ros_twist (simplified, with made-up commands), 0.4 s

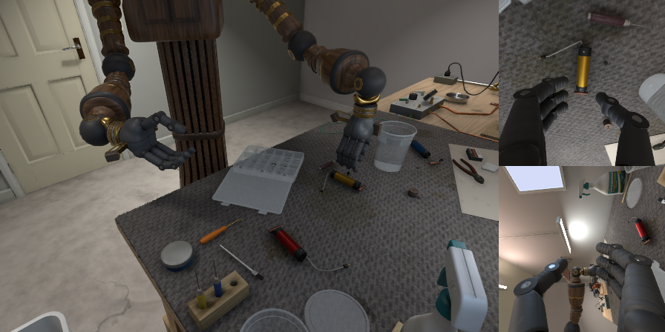R 691 85 264, 38 93 0, 0 0 -100, 44, tips 0 -32 145, 23 30 146, 0 30 146, -23 30 146. L 534 551 96, 0 0 -100, -61 79 0, 42, tips 0 31 145, 23 -29 147, 0 -29 147, -23 -29 147. Camera 1251 217 543, -85 2 -53, 5 100 -4

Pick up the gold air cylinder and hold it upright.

right_twist: {linear: {x: 0.000, y: 0.000, z: 0.000}, angular: {x: 0.00, y: 0.00, z: 0.00}}
right_gripper: {position: 0.044}
right_thumb: {thumb_x: 0.000, thumb_y: 0.000, thumb_z: 0.000}
right_index: {index_x: 0.000, index_y: 0.000, index_z: 0.000}
right_middle: {middle_x: 0.000, middle_y: 0.000, middle_z: 0.000}
right_ring: {ring_x: 0.000, ring_y: 0.000, ring_z: 0.000}
left_twist: {linear: {x: 0.000, y: 0.001, z: -0.026}, angular: {x: 0.00, y: 0.00, z: 0.00}}
left_gripper: {position: 0.037}
left_thumb: {thumb_x: 0.000, thumb_y: -0.012, thumb_z: -0.003}
left_index: {index_x: 0.000, index_y: 0.007, index_z: -0.001}
left_middle: {middle_x: 0.000, middle_y: 0.007, middle_z: -0.001}
left_ring: {ring_x: 0.000, ring_y: 0.007, ring_z: -0.001}
